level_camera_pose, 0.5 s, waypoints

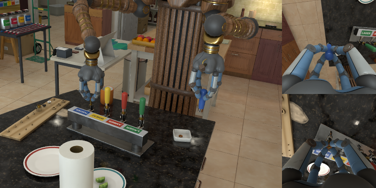R -206 696 1519, 0 100 1, 67 1 -74, 14, tips 0 -17 178, 17 0 178, 0 17 178, -17 -1 178. L 295 500 1196, 0 100 0, -94 0 -34, 22, tips 0 21 178, 20 1 179, 0 -21 178, -21 0 178. Base. Camera 860, 3 40 92, 100 -8 0
R449674630500600501567501426014t500500500i500500500m500500500r500500500 L574625549500600500406500466022t500500500i500500500m500500500r500500500 B500500500

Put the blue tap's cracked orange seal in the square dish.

R448675630500600500600500494001t499511493i482500490m500483490r516501490 L574625549500600500406500466007t499488494i485500492m499516491r518501490
